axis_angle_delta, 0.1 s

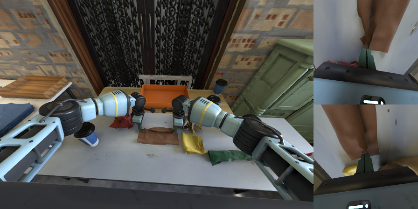R 522 -96 44, -19 1 -98, 98 -6 -19, 1. L 535 134 41, -18 1 -98, -98 6 18, 1. Base. Head 3 45. Camera 161 4 630, 71 4 -71, 5 -100 0

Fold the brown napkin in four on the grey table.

right position: 0.4 -0.1 -0.7; rotation: -0.05 1.00 0.00 2.0; gripper: 0.0
left position: 0.3 -0.1 -0.7; rotation: 0.19 0.98 0.00 2.1; gripper: 0.4
base: 0.0 0.0 0.0
